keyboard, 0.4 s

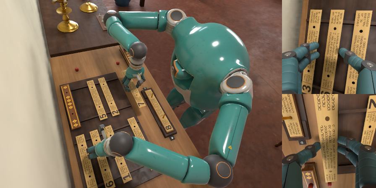R 35 711 577, -3 100 -2, -92 -3 -39, 32, tips 0 -25 145, 12 25 146, -12 25 146. L -91 731 252, -37 90 23, 85 23 47, 42, tips 0 30 145, 12 -29 147, -12 -29 146. Base. Camera 793, 9 80 60, 99 -11 0

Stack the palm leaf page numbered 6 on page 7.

R> d67 r1 s52 x15
